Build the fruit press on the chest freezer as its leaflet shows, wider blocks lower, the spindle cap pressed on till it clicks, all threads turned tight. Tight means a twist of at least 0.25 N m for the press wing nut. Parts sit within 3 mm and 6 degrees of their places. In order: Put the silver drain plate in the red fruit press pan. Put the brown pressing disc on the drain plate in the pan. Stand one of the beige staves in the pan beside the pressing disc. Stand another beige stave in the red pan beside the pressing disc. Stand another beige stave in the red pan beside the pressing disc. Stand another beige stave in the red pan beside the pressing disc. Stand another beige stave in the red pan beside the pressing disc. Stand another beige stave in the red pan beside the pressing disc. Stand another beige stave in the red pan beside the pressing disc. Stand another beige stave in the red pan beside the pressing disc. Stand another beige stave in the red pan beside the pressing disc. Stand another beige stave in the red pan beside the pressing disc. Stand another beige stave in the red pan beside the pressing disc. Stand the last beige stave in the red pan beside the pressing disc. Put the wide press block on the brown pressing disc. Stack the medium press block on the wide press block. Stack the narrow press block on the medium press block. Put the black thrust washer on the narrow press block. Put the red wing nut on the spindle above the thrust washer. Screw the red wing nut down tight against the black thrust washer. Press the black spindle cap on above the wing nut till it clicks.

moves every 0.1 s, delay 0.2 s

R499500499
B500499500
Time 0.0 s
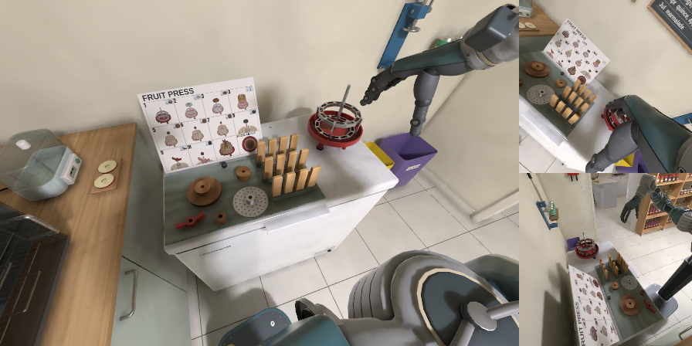C551 R563557334500600500454500589096t515488623i521606624m504606625r487607622l472604602e618550258

B499495501
B498490503
B497484505
B496479506
B496474507
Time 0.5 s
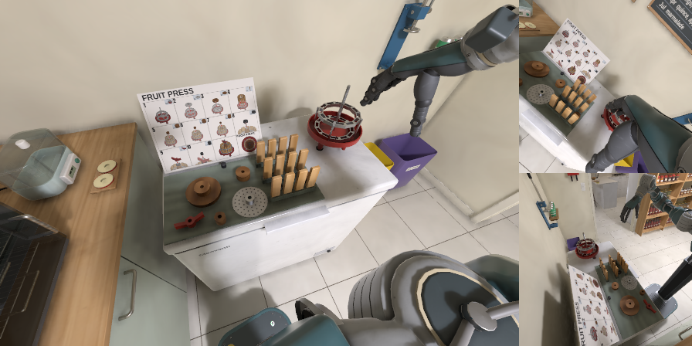C551 R563557334500600500454500589096t515488623i521606624m504606625r487607622l472604602e620550258

B495470508
B494467509
B493463510
B493460511
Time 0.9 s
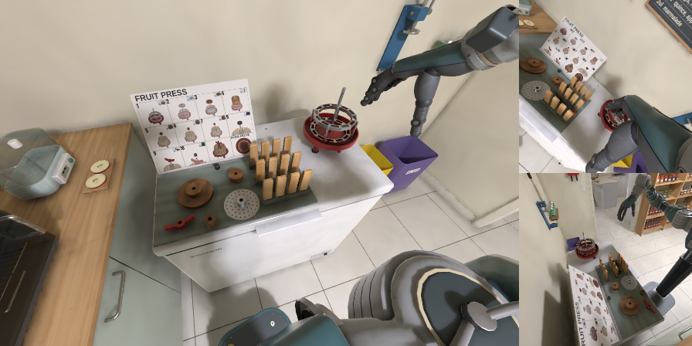C551 R563557334500600500454500589096t515488623i521606624m504606625r487607622l472604602e620550258

B493457512
B493455513
R498499500 B492453513
B492451514
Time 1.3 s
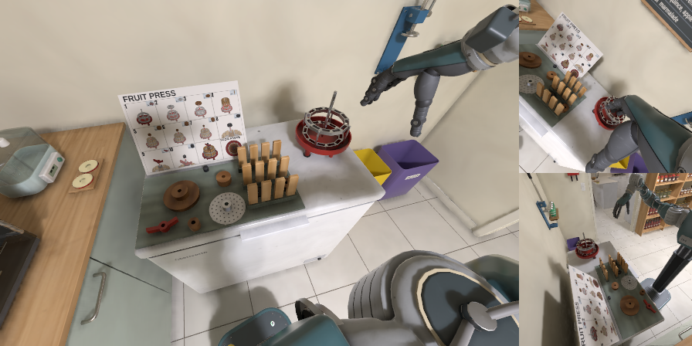C551 R563557334500600500454500589096t515488623i521606624m504606625r487607622l472604602e621550259

B492451514
B492451514
B491451513
B491452513
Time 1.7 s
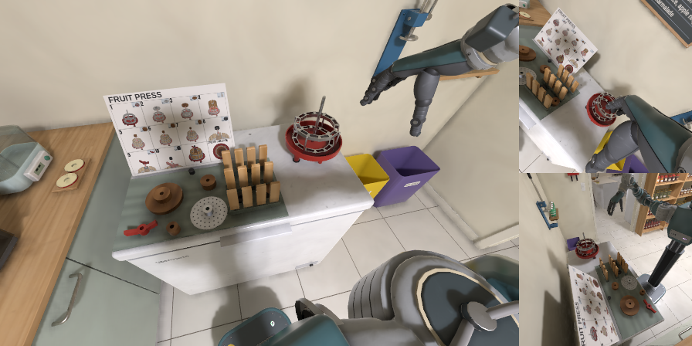C551 R563557334500600500454500589096t515488623i521606624m504606625r487607622l472604602e620550259

B492454513
B493456512
B493458511
B493461511
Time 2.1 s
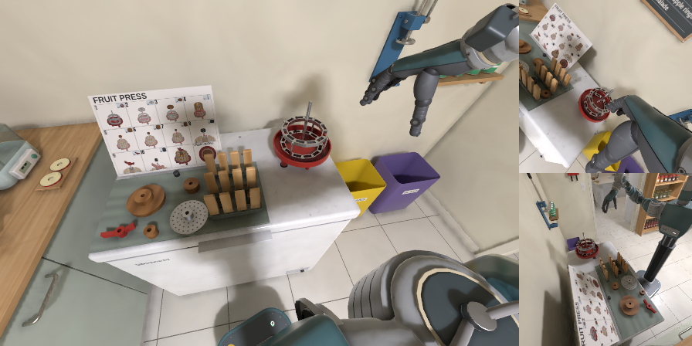C551 R563557334500600500454500589096t515488623i521606624m504606625r487607622l472604602e620550259

B494465510
B494469509
B495473507
B496477507
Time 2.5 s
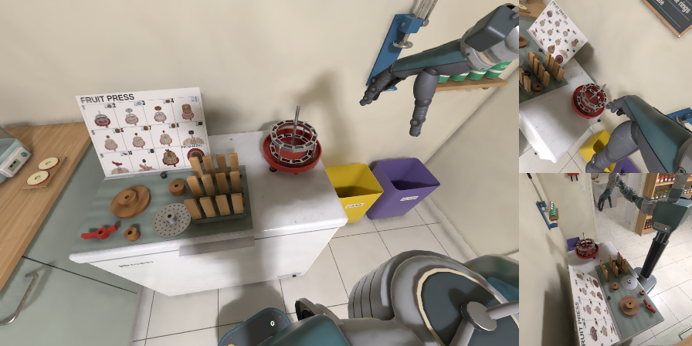C551 R562557334500600500454500589096t515488623i521606624m504606625r487607622l472604602e619550259

B497482505
B498487504
B499493502
hold
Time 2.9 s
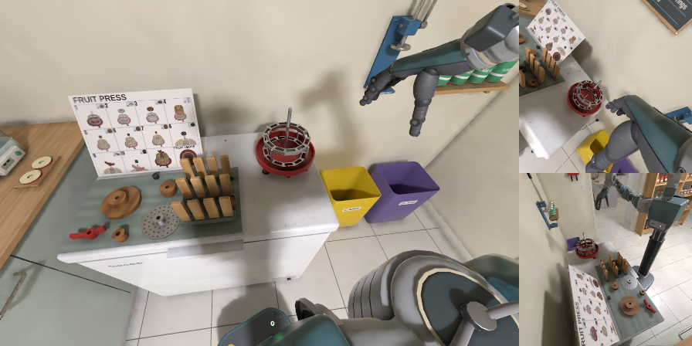C551 R562557334500600500454500589096t515488623i521606624m504606625r487607622l472604602e618550258

hold
hold
hold
hold
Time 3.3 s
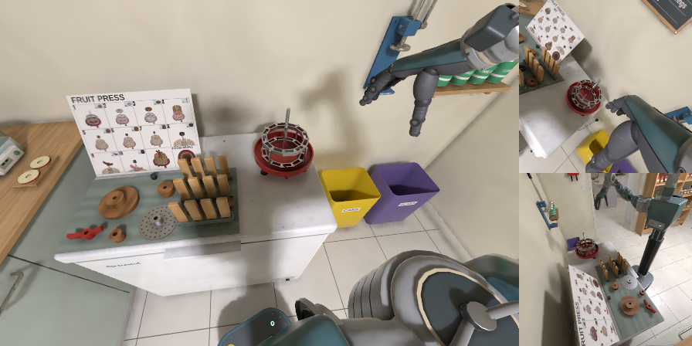C551 R562556334500600500454500589096t515488623i521606624m504606625r487607622l472604602e618550258

hold
hold
hold
hold
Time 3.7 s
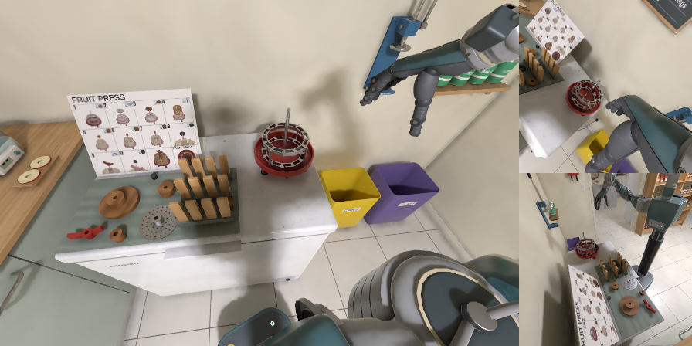C551 R563557334500600500454500589096t515488623i521606624m504606625r487607622l472604602e618550258

Rr500498500
Ri501500500m501500500r500475500l501490505
Ri502500500m502500500r501445484l504460505
Rr502441459l507438484
Rr502462446l506448457
Ri501500500r501487462l503475456
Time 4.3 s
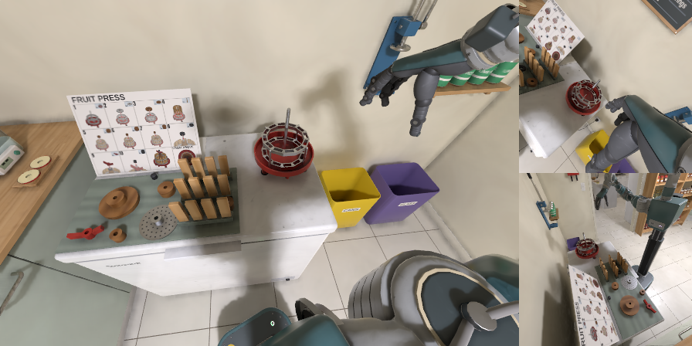C551 R563557334500600500454500589096t515488623i523605624m506606625r488553605l476563607e618550258

Rr501498484l500497475
Rr501500496l500500493
R496501499t500503501i500494501m500497500l501501495
R486505498t500509501i500488501m500491500
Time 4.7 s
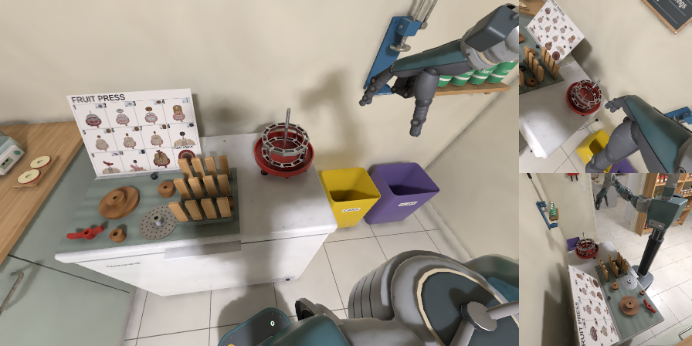C551 R563557334500600500454500589096t515488623i524605624m506606625r490540567l478538563e618550258

R473511497500499500500t500511501i500486501m500488500
R457518496500495501500t500512500i500488500m500488500
R445524496499491502500t500512500i500489500m500488500
R439527495499486502500t500512500i500491500m501488500
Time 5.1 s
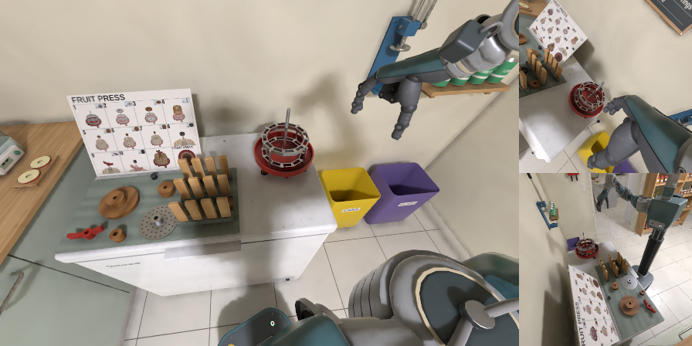C551 R552561333499600500451500587078t515499624i524590626m506594625r490540566l479539559e618550261

R438528495498483503500t500507500i500496500m501490500
R438528494498481503500t500505500i500497500m500495500
R438528495497479503500t500504500i500498500
R438528495497477503500t501516499i500491499m500494499r500500497l500500498
